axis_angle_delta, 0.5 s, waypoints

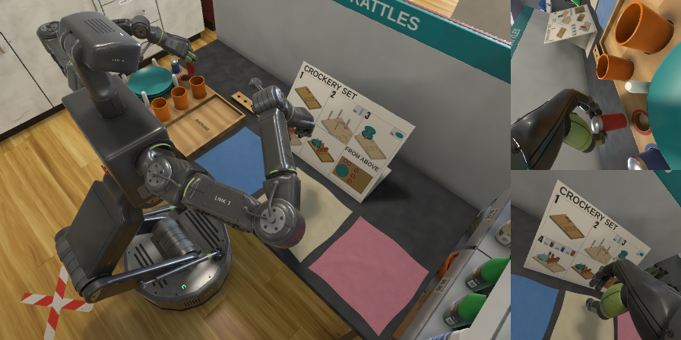R 413 -286 1020, 0 1 -100, 98 -18 0, 21, tips 15 29 124, 24 65 125, 7 65 125, -10 40 66, -21 39 59. L 439 358 914, 55 21 -81, -36 93 -1, 29, tips 16 -24 124, 24 -68 125, 6 -68 125, -10 -41 58, -22 -41 53. Base. Camera -82 -699 1753, 37 44 -82, 77 -64 0

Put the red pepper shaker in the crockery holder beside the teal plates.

right position: 0.0 0.0 0.0; rotation: 0.92 0.36 -0.12 0.1; gripper: 2.1; thumb: 0.0 0.0 0.0; index: 0.0 0.0 0.0; middle: 0.0 0.1 -0.1; ring: 0.0 0.0 -0.1; little: 0.0 0.0 0.0
left position: -3.5 1.1 -0.8; rotation: 0.19 0.93 -0.32 0.2; gripper: 1.4; thumb: 0.1 -0.7 -0.1; index: 0.0 0.3 -0.1; middle: 0.0 0.3 -0.1; ring: 0.0 0.0 0.0; little: 0.0 0.0 0.0
base: 0.0 0.0 0.0
